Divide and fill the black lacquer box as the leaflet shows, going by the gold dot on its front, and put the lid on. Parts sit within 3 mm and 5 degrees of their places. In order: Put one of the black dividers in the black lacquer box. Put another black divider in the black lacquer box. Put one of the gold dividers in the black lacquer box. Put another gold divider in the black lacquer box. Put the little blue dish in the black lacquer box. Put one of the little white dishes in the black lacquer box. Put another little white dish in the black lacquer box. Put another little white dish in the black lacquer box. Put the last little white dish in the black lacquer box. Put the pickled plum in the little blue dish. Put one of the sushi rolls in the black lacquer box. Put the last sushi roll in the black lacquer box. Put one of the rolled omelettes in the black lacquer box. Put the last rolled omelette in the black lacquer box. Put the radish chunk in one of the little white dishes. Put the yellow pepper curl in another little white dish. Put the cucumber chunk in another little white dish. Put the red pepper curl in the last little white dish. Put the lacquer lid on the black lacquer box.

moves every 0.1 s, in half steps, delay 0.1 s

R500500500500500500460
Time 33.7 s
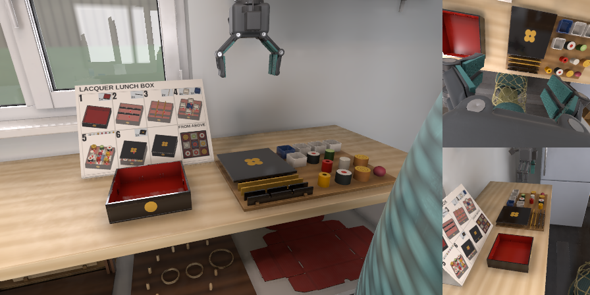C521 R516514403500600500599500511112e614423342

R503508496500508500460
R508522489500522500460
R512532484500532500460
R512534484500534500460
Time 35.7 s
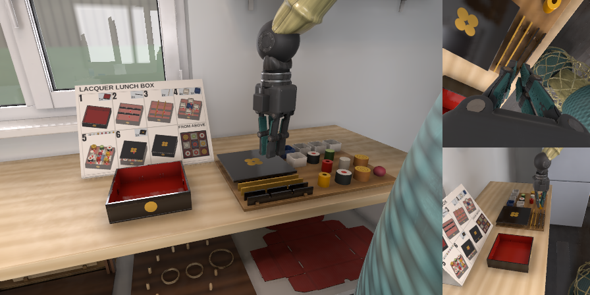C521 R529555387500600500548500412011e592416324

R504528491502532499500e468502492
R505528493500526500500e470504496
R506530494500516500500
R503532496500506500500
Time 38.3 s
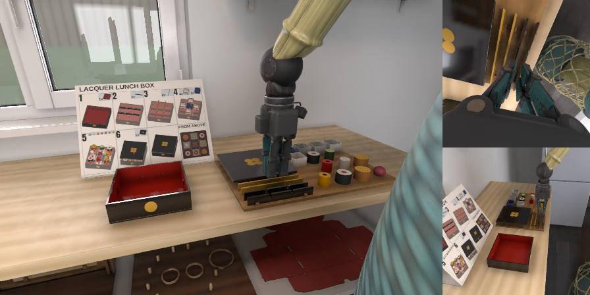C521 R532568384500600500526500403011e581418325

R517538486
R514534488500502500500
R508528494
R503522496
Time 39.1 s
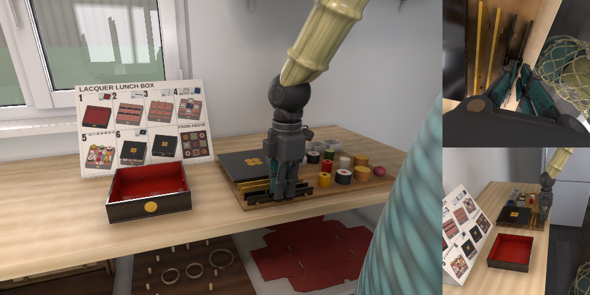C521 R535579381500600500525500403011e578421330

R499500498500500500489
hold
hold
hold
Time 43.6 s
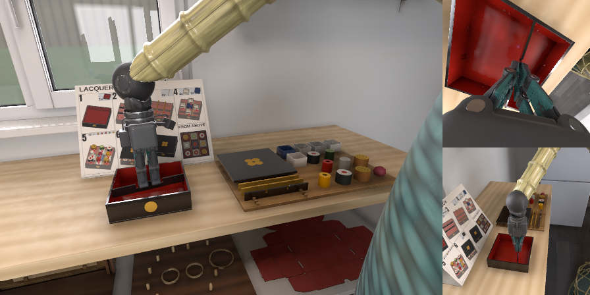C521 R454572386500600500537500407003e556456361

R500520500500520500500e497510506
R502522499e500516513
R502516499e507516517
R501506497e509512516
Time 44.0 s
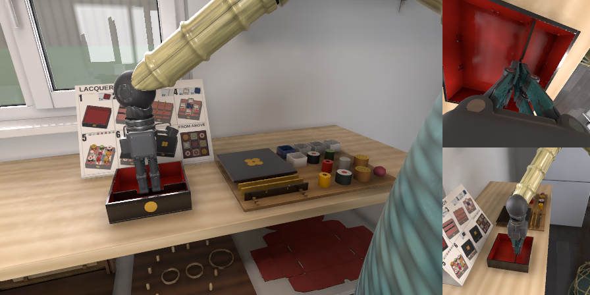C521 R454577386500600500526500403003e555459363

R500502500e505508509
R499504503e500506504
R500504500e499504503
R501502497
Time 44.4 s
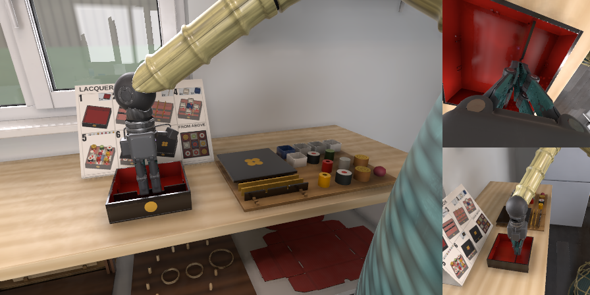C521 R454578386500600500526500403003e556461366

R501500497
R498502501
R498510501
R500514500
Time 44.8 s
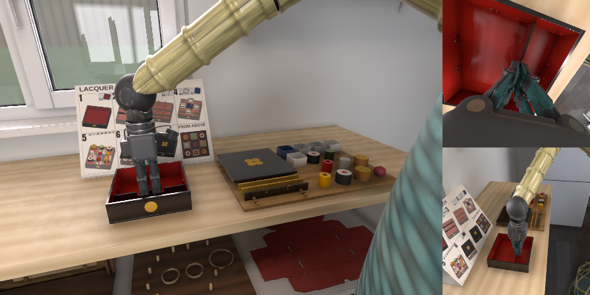C521 R454578386500600500526500403003e556461366

R502512499
R502510499
hold
hold
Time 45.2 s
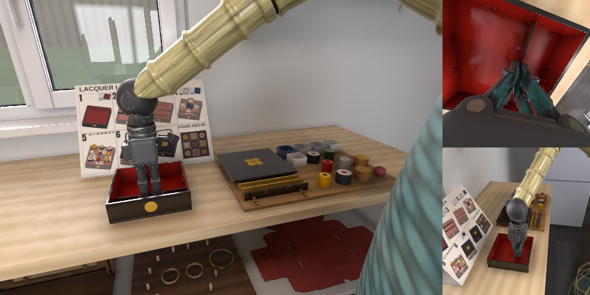C521 R454580386500600500526500403003e556462366

R500504500501500497510
R500504500502500499505
R500504500500500500500
R500500500
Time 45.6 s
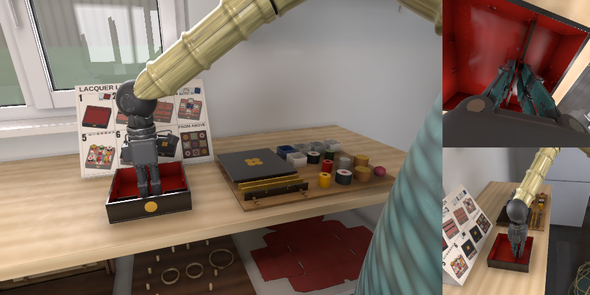C521 R454581386500600500526500403012e555462366

hold
hold
R499476498e508492498
R500450500e515480494
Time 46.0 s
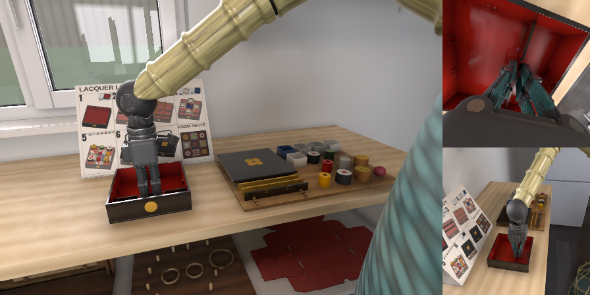C521 R453579386500600500526500403011e556461366

R504432500e522470490
R511426499e527466488
R532446501e539466493
R557470501e555468500
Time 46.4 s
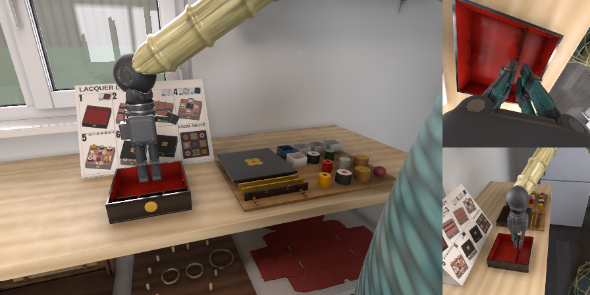C521 R457565386500600500526500403011e563454363

R582490501e569468506
R598498502e578466506
R607502501e584468505
R607504501e585472502
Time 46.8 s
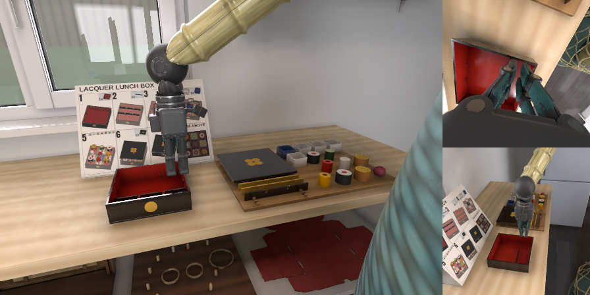C521 R475564386499600500526500403011e575448364

R607504501e584474500
R607502501e585476497
R606502502e587480497
R607504501e586484495
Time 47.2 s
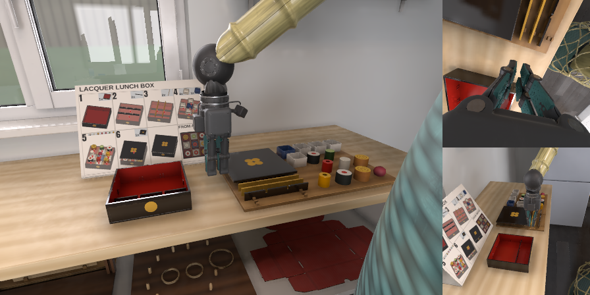C521 R499565386499600500526501403011e595442364

R607506501e584486491
R605508500e584488491
R598514502e575494492
R588520503e564498493
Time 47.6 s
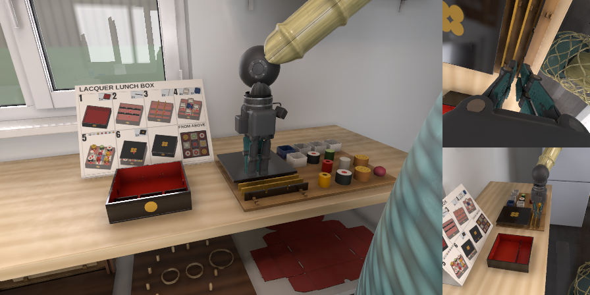C521 R522566386499600500526500403011e614438362

R557522501e538504500
R530522500
R510516501
hold
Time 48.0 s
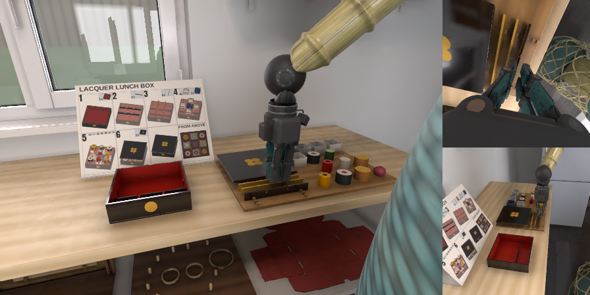C521 R534572387500600500526500403011e624439362

hold
hold
hold
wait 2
R502512499
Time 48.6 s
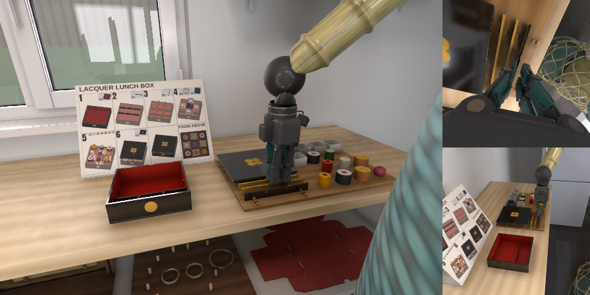C521 R534571387500600500526500403011e624439362

R502524499
R499526498
R497522499e490510510
R500518500
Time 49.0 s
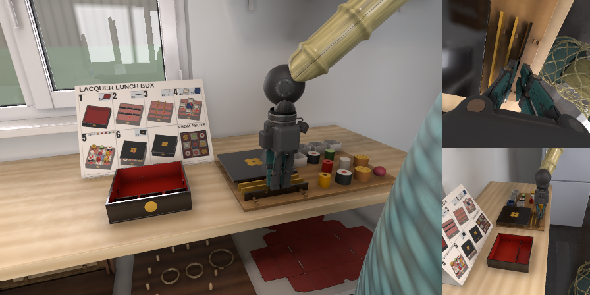C521 R533576386500600500526500403011e622440363

R501516502
R500510500
R499504498
hold
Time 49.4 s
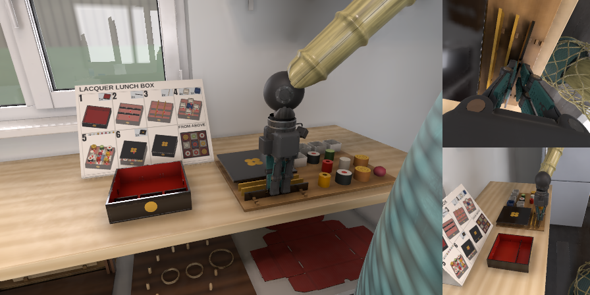C521 R534579387500600500526500403011e620441364

hold
R500500500500500500489
hold
hold
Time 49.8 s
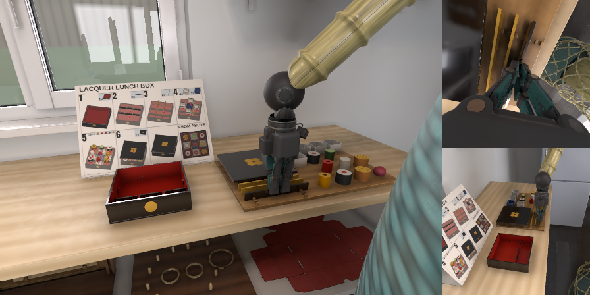C521 R534579387500600500526500403004e620441364

hold
hold
hold
R499478498
R497454499e522488486
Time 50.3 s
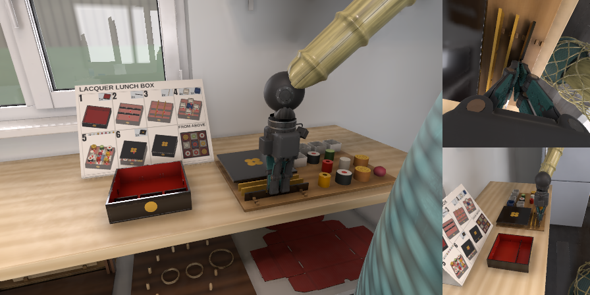C521 R534579387500600500526500403003e620441364

R496436500e528484480
R490434503e523484479
R471450504499498498500e497492490
R447472508499494498500e469502505
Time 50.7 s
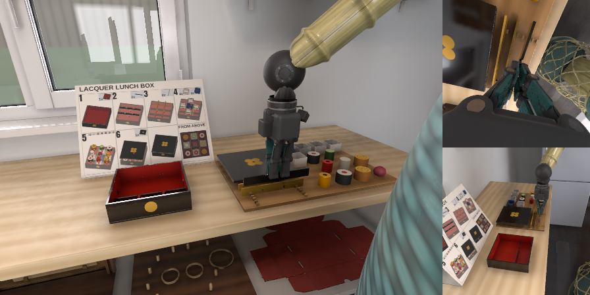C521 R532565387500600500526500403003e624437360

R423488514500492500500e443510517
R407496516500492500500e429518524
R401498515500490500500e420522525
R399498516501490502500e421524522
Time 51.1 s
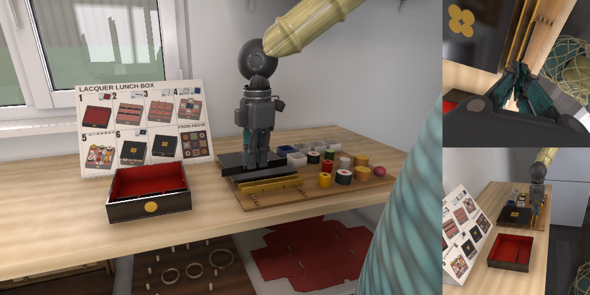C521 R514563390501600500532499405003e609441365

R399498516501490502500e422526519
R399500516501490502500e421530518
R399500516501490502500e422532515
R399498516501492502500e423534512
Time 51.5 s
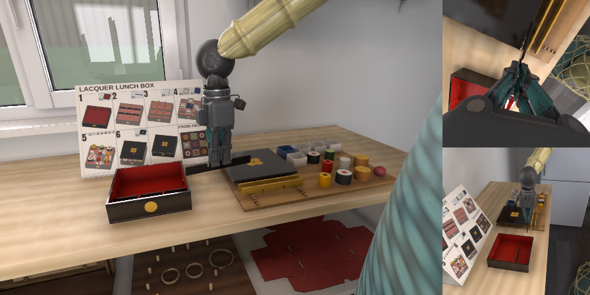C521 R492562393501600499539499408003e591448369

R399498516501492502500e422534508
R399500516501492502500e421538506
R399502516501492502500e420542504
R404504515503492501500e422544503
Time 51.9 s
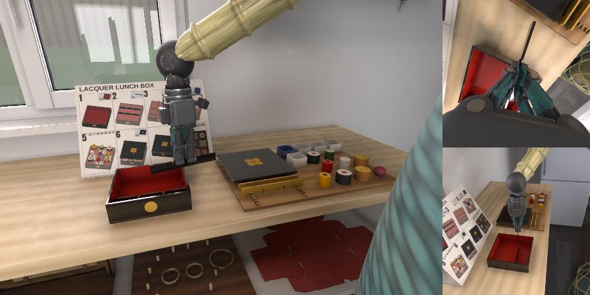C521 R472562396501600499544499410003e578454370

R415508514503492501500
R430512513501492502500
R456516508501494502500
R478516505501496502500
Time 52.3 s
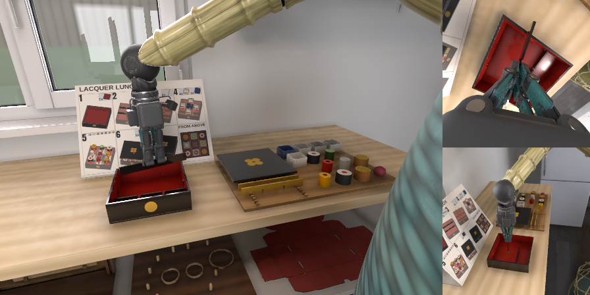C521 R453564399501600499549499413003e561464371

R492510502
hold
hold
hold
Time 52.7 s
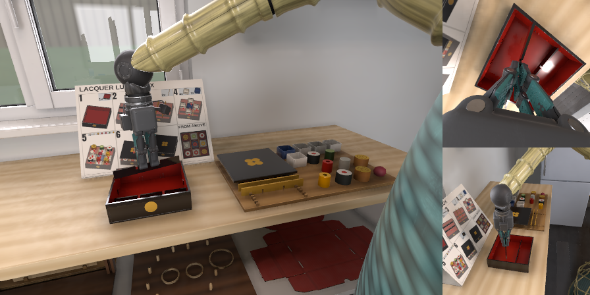C521 R450566400500600500551500414003e558466371

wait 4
R500506500
R501514502
R502520499e501510506
R502520499e499510507
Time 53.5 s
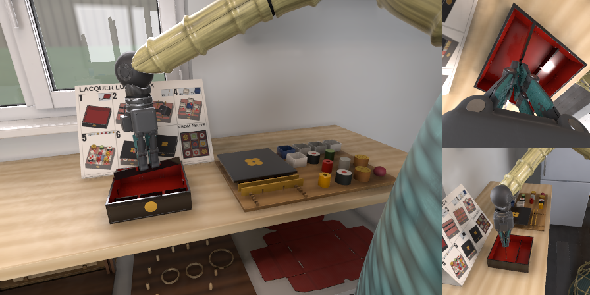C521 R450567400500600500551500414003e558467371

R500518500501514502500e494504501
R499516498501530502500e489496492
R499516498502536499500e487494489
R500518500502534499500
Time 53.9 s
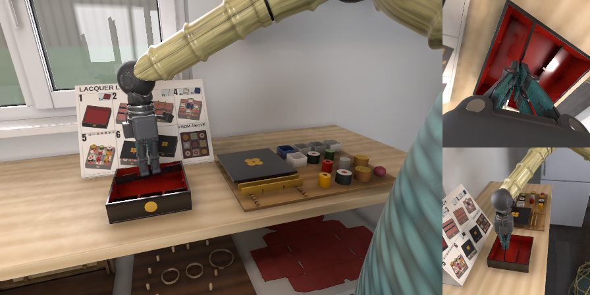C521 R450572400500600500541500409003e557468371

R500520500500520500500
R502520499
R501514502
R499508503
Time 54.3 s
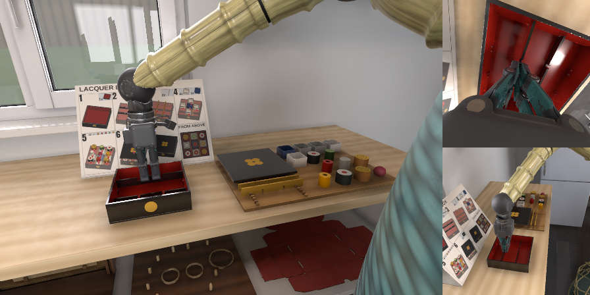C521 R450576400500600500526500403003e555468370

R501504497
R502502495
R501504497
R499504503
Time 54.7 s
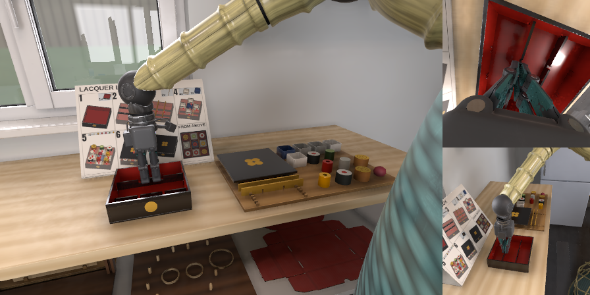C521 R450577400500600501526501403003e554468370

R498502501
R501502497
R501508497
R500514500
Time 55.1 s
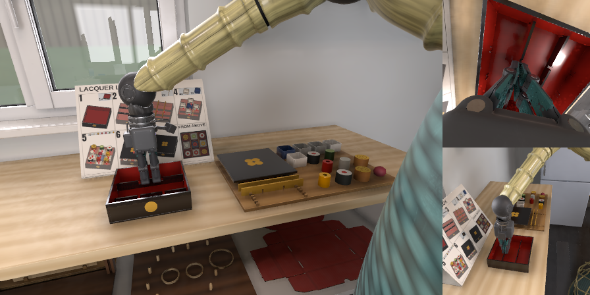C521 R450578400500600500526500403003e554468370

R500514500
R500510500
hold
R502504499
